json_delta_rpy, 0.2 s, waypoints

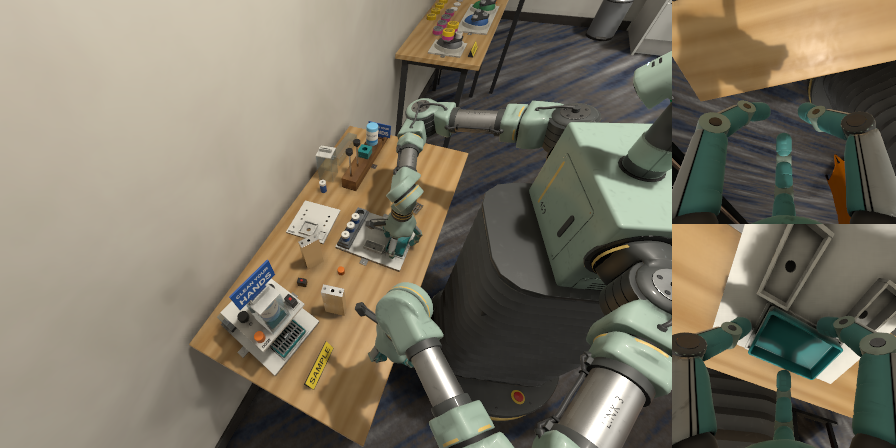R 416 -92 34, 0 0 -100, -31 -95 0, 76, tips 0 -46 147, 40 23 146, -40 23 146. L 420 274 140, 0 0 -100, 0 -100 0, 34, tips 0 25 147, 22 -12 147, -22 -13 147. Base. Camera 466 485 884, 15 -59 -79, -99 -15 -7

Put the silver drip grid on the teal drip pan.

{"right": {"position": {"x": -0.3, "y": -1.0, "z": 16.9}, "rotation": {"roll": 0.0, "pitch": 0.1, "yaw": 1.3}, "thumb": {"thumb_x": 0.0, "thumb_y": 0.0, "thumb_z": 0.2}, "index": {"index_x": 0.6, "index_y": 0.7, "index_z": 0.0}, "middle": {"middle_x": -0.6, "middle_y": 0.7, "middle_z": 0.0}}, "left": {"position": {"x": 0.0, "y": -0.1, "z": 0.0}, "rotation": {"roll": 0.1, "pitch": 0.0, "yaw": 0.0}, "index": {"index_x": 0.4, "index_y": -0.1, "index_z": 0.1}, "middle": {"middle_x": -0.4, "middle_y": -0.1, "middle_z": 0.1}}}
